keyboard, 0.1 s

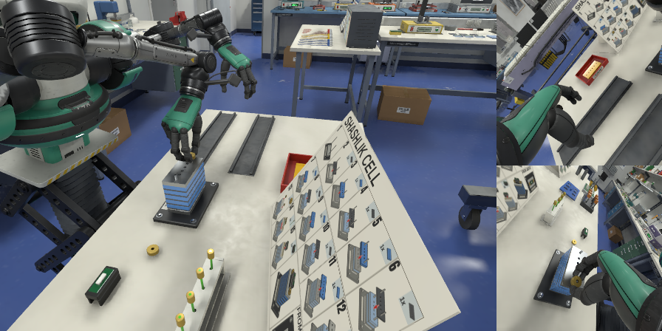R -144 375 632, 0 100 0, -39 0 -92, 18, tips 17 30 124, 24 63 125, 5 63 126, -10 42 56, -22 41 51. L -39 314 912, 0 100 0, -84 0 55, 77, tips 15 -1 124, 24 -93 125, 7 -93 126, -10 -40 66, -22 -39 59. Base. Camera 496, 0 54 84, 100 0 0

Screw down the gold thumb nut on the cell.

R> q10 z3 thumb 0 -1 0 index 0 1 0 middle 0 1 0
